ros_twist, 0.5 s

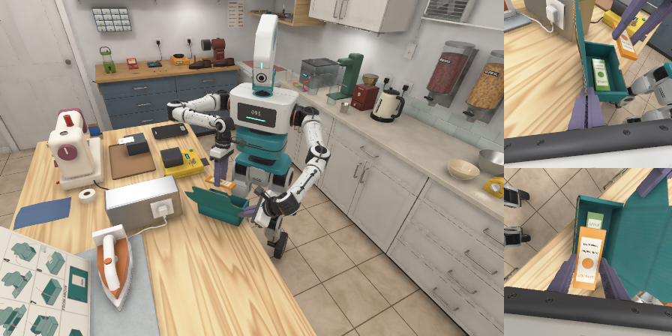R 478 -27 142, 20 0 -98, 98 -1 20, 47. L 585 131 110, -21 -71 -68, -95 -3 33, 2. Base. Camera 1253 421 874, -75 -29 -59, -39 92 4

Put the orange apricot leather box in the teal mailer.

right_twist: {linear: {x: 0.053, y: 0.063, z: -0.149}, angular: {x: -0.01, y: 0.21, z: 0.01}}
right_gripper: {position: 0.037}
left_twist: {linear: {x: 0.000, y: 0.000, z: 0.000}, angular: {x: 0.00, y: 0.00, z: 0.00}}
left_gripper: {position: 0.000}
cmd_vel: {linear: {x: 0.000, y: 0.000}, angular: {z: 0.000}}
